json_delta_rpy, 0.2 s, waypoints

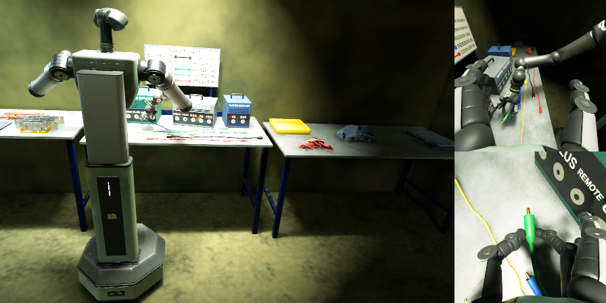R 608 -86 936, 31 51 -80, 85 -52 0, 12, tips 0 -16 144, 23 80 144, 0 14 146, -23 83 143. L 489 62 1319, -5 -99 -15, -100 6 -6, 126, tips 0 76 145, 23 -74 147, 0 -74 147, -23 -74 147. Base. Camera -1596 -407 1669, 90 -14 -41, -12 -99 7

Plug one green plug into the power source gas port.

{"right": {"position": {"x": 0.7, "y": -7.4, "z": 1.1}, "rotation": {"roll": -0.6, "pitch": -0.3, "yaw": -9.0}, "grip": 0.01, "thumb": {"thumb_x": 0.0, "thumb_y": 11.1, "thumb_z": -4.5}, "index": {"index_x": 0.0, "index_y": 0.1, "index_z": -0.1}, "middle": {"middle_x": 0.0, "middle_y": -17.4, "middle_z": -7.4}, "ring": {"ring_x": 0.0, "ring_y": 4.8, "ring_z": -3.8}}, "left": {"position": {"x": -0.2, "y": 0.7, "z": 0.1}, "rotation": {"roll": 0.0, "pitch": -0.1, "yaw": 0.0}}, "base": {"forward": 0.2, "left": -0.2, "turn_left": 0.0}}
